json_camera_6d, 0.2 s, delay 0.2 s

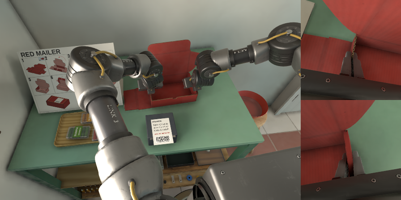R 210 -86 919, -1 2 100, 98 -21 2, 11. L -7 -62 900, -6 13 99, 99 -14 8, 2. Base. Camera 706, -4 -62 -78
{"right": {"position": [0.210, -0.086, 0.919], "rotation": [-0.212, -0.977, 0.019, 0.977, -0.212, 0.016], "gripper": 0.011}, "left": {"position": [-0.007, -0.062, 0.900], "rotation": [-0.150, -0.982, 0.117, 0.987, -0.142, 0.078], "gripper": 0.002}, "base": [0.000, 0.000, 0.000]}

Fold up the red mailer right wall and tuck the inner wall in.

{"right": {"position": [0.212, -0.073, 0.939], "rotation": [-0.225, -0.974, 0.007, 0.974, -0.225, -0.017], "gripper": 0.026}, "left": {"position": [-0.007, -0.060, 0.904], "rotation": [-0.134, -0.982, 0.133, 0.989, -0.123, 0.087], "gripper": 0.000}, "base": [0.000, 0.000, 0.000]}
